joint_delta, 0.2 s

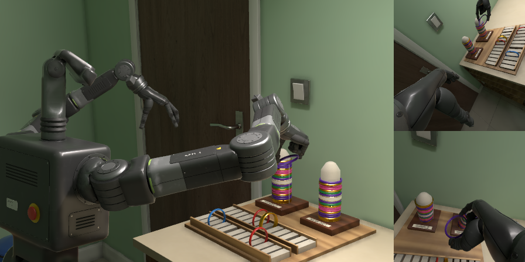R joints 116 55 -97 86 -106 64 -111, 642 -322 234, 19 29 -94, 89 -46 4, 42, tips 15 8 124, 15 86 125, 7 45 62, -10 42 56, -22 42 51. L joints 105 39 -66 84 91 -83 4, 565 154 295, 0 0 -100, -73 68 0, 96, tips 15 12 123, 21 -106 124, 4 -106 125, -13 -107 122, -28 -104 102. Torso joints 216. Base. Camera -743 -1186 691, 73 65 -22, 66 -75 -3

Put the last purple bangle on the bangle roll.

R459511538388571415427485t501512499i501489500m500500500r500500500l501499501 L501500500499500500500500 B500500500
